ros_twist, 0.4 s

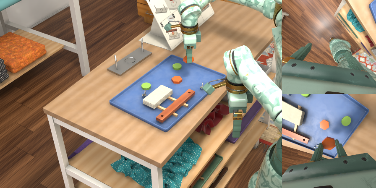R 482 -188 115, 1 0 -100, 7 -100 0, 39. L 351 320 220, 0 0 -100, 0 -100 0, 110. Base. Camera 497 1324 1098, 10 -79 -61, -99 -8 -6

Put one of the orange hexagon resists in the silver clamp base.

right_twist: {linear: {x: -0.001, y: 0.002, z: 0.001}, angular: {x: 0.00, y: 0.00, z: 0.00}}
right_gripper: {position: 0.028}
left_twist: {linear: {x: 0.000, y: 0.000, z: 0.000}, angular: {x: 0.00, y: 0.00, z: 0.00}}
left_gripper: {position: 0.110}
cmd_vel: {linear: {x: 0.009, y: 0.003}, angular: {z: 0.000}}
